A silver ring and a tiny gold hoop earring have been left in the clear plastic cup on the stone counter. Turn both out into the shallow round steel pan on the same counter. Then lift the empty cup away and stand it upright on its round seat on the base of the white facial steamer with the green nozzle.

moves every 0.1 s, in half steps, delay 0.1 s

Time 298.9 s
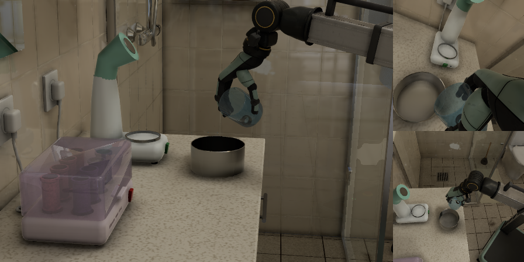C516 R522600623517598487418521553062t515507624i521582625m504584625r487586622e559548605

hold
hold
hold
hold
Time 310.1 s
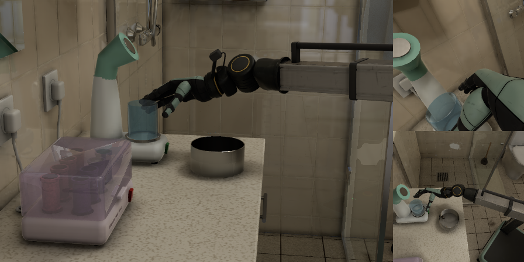C516 R474600634425550457449498586096t515488623i521604625m504606626r488607622e548577619

R566432535
R554442527
R541452522
R527466514
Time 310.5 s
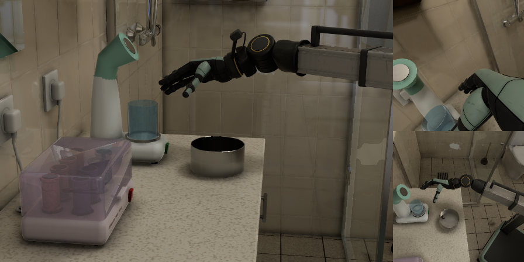C516 R485590640425550457449498586096t515488623i521604625m504606626r488607622e558568623

hold
R506490502
hold
hold
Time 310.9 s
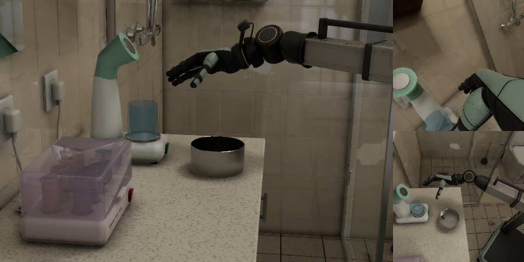C516 R488585642425550457449499586096t515488623i521604625m504606626r488607622e561564625

hold
hold
hold
hold
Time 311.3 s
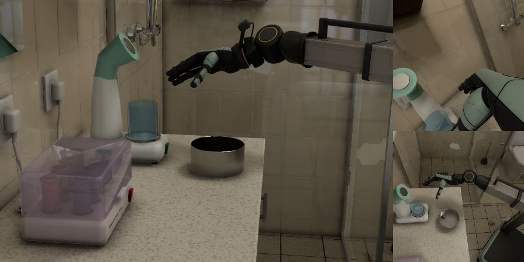C516 R488585642425550457449498586096t515488623i521604625m504606626r488607622e561564625

hold
hold
hold
hold
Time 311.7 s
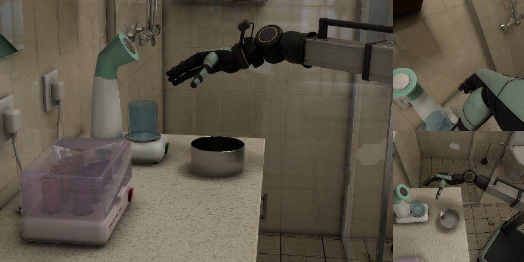C516 R488585642425550457449498586096t515488623i521604625m504606626r488607622e561564625

hold
hold
hold
hold
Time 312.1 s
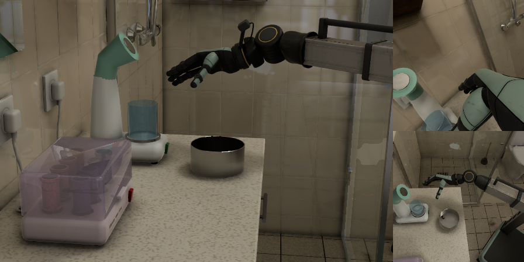C516 R488585642425550457449498586096t515488623i521604625m504606626r488607622e561564625

hold
hold
hold
hold
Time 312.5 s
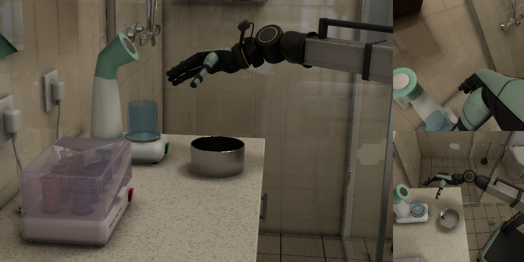C516 R488585642425550457449498586096t515488623i521604625m504606626r488607622e561564625

done
